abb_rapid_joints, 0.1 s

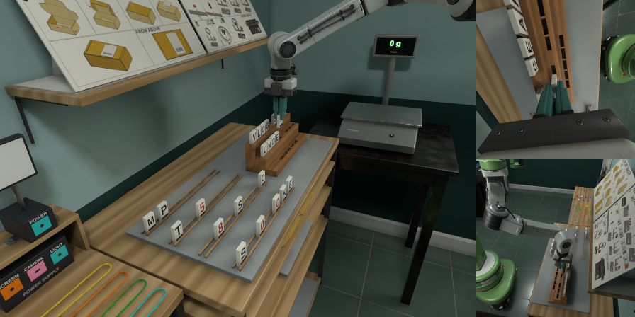R joints 78 94 -117 103 88 -63 -59, 745 -328 163, 0 1 -100, -99 12 0, 9. Torso joints 548. Base. Camera 511 656 520, 33 -83 -46, -94 -35 -4
MoveAbsJ [78.3,94.3,-117.1,103.2,88.4,-62.6,-58.8], vmax, fine, tool0;
g_MoveTo 8.9;
Set_torso [548.5];
Set_base [0.0,0.0,0.0];

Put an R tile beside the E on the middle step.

MoveAbsJ [77.8,91.5,-118.6,99.9,86.4,-61.5,-60.4], vmax, fine, tool0;
g_MoveTo 0.0;
